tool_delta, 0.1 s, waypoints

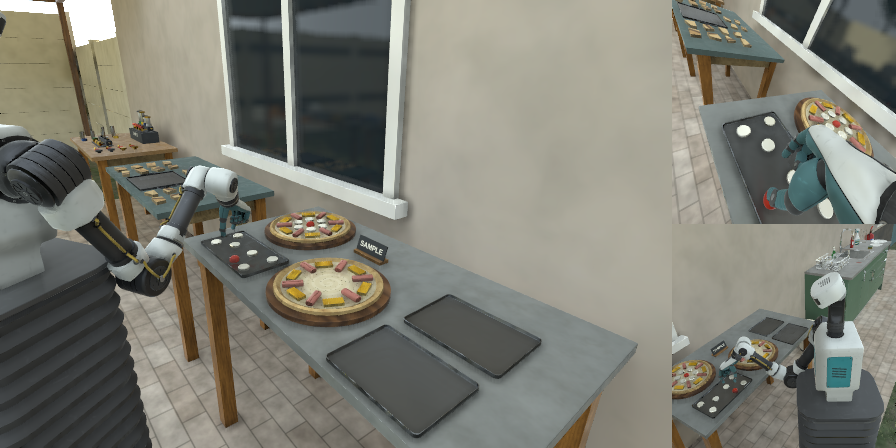R -342 480 1193, -22 97 6, 27 0 96, 30, tips 15 16 125, 15 78 125, 6 43 74, -10 40 66, -21 39 60. Base. Camera 585, 0 36 93, 100 0 0

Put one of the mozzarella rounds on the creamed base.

R520568537504490476499t500499500i500500500m500500500r500500500l500500500 B500500500
